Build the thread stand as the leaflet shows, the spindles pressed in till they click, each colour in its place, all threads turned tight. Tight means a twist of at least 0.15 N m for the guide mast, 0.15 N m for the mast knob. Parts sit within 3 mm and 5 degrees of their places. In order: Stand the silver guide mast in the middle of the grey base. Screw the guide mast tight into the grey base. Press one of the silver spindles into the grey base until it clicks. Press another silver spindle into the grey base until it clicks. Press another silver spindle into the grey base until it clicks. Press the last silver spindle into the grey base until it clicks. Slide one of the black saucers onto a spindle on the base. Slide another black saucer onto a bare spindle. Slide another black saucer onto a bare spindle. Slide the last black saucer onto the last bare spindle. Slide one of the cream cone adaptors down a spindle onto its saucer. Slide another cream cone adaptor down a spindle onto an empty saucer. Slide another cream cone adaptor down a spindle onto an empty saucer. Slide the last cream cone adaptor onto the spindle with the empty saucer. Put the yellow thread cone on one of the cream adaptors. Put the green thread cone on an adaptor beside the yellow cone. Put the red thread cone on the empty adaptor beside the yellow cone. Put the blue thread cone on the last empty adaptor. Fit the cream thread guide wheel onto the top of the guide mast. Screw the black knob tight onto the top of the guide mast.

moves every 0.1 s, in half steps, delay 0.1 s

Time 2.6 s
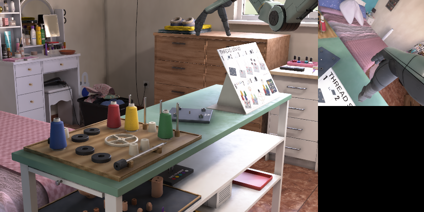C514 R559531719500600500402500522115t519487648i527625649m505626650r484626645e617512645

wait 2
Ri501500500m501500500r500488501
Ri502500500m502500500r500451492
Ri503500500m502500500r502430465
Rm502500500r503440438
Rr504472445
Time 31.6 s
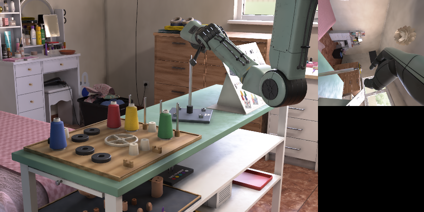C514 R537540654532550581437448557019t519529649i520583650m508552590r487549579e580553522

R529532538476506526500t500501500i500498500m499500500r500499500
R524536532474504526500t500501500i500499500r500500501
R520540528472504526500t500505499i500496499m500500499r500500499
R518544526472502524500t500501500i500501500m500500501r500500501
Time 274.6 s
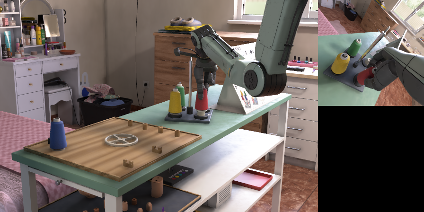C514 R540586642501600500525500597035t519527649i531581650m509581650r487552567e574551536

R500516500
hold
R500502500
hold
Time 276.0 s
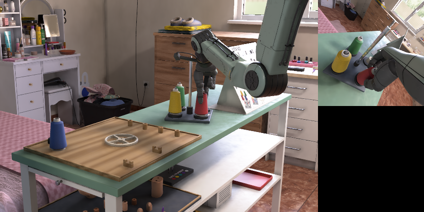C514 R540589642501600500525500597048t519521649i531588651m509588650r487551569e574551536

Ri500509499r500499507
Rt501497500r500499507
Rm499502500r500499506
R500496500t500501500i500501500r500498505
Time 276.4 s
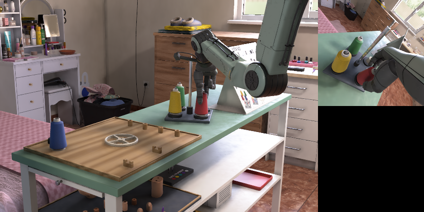C514 R540589642501600500525500597059t520516649i531595650m509594650r487549577e574551536

R500472500
R500446496
R498430484502498500500
R492426470504494500500
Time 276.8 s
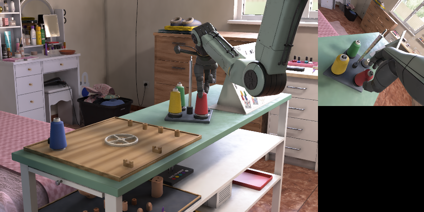C514 R540579640500600501525499597058t520517649i531595650m508595650r487548580e573551536

R469436452504484500500
R445450441502476500500
R425468437500470500500
R413482439498466500500
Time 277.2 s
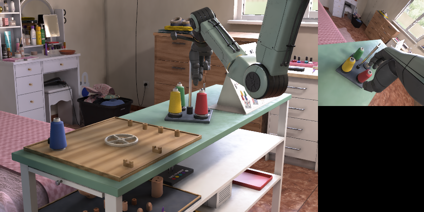C514 R529567628500600504508496600058t520517649i531595650m508595650r487548580e573552532

R409490443496464500500
R407494447496464500500
R405498447496464500500
R405500447496464500500
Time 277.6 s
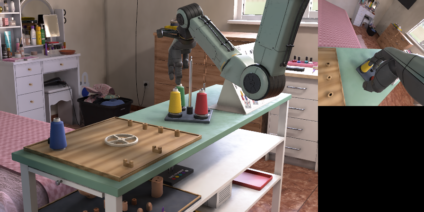C514 R509565616500600503481497598058t520517649i531595650m508595650r487548580e569551531

R405500445498464502500
R405500445498464502500
R405500445498466500500
R405502445498466500500
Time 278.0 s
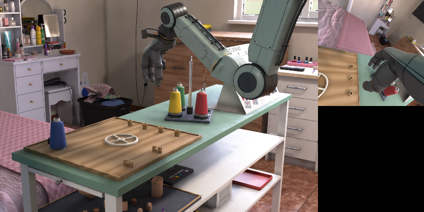C514 R488565604500600502456499590058t520517649i531595650m508595650r487548580e564550531

R405502445498464502500
R407502445498464502500
R409502443498466500500
R407502443498466502500
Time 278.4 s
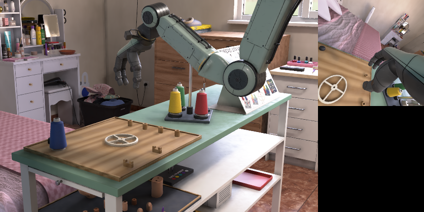C514 R465565590501600501431500573058t520517649i531595650m508595650r487548580e556548532

R407502443498466502500
R409502441500466502500
R409504441500466502500
R409506439500466502500
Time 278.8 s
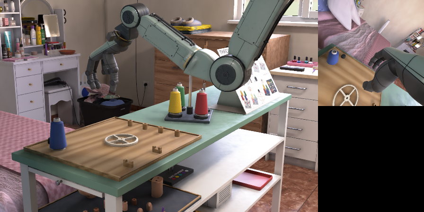C514 R447566579500600501417500555058t520517649i531595650m508595650r487548580e546544533

R413506441500468502500
R417510443500470502500
R427514445498472502500
R437520451498476502500
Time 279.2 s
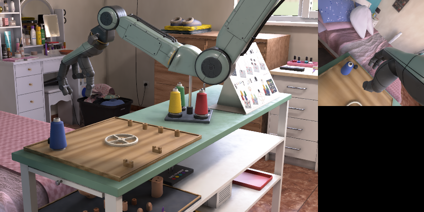C514 R429568566501600501406500535058t520517649i531595650m508595650r487548580e535539532

R449526459500480502500
R462530465500484502500
R476532476
R488532486498496502500
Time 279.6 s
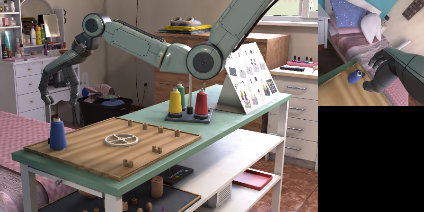C514 R420574558500600501403500524058t520517649i531595650m508595650r487548580e530537531

R496520492
hold
hold
hold
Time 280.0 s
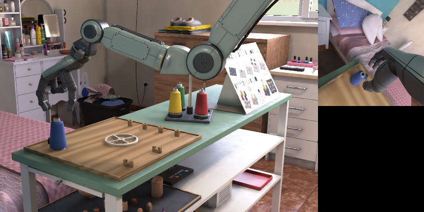C514 R420577557500600500403500523058t520517649i531595650m508595650r487548580e531537531

R498520492
R496538486
R496548484
R498548488
